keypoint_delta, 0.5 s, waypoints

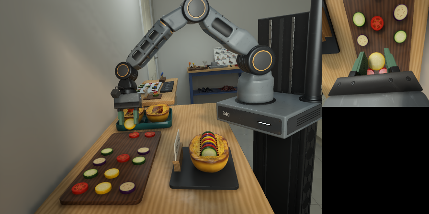R -148 280 842, -3 93 -36, -100 -1 8, 43. Base. Camera 1253, -3 27 96, 100 10 0

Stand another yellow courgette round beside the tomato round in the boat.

R476489627502517606511516605 B500500500
